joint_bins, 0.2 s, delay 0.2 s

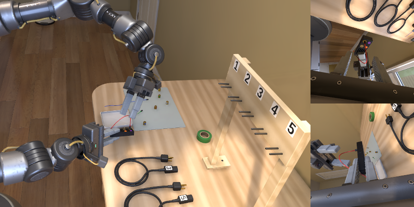R joints 70 -7 -80 57 -17 7 -39, 631 272 174, 24 94 -24, 16 -28 -95, 14. L joints 113 41 -134 65 -36 62 12, 639 336 223, 2 -67 -74, 80 -43 41, 50. Torso joints 705. Camera 999 -360 851, -29 75 -59, 89 44 12

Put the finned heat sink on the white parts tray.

130 126 125 125 126 129 126 0 128 127 131 131 120 119 117 116 129
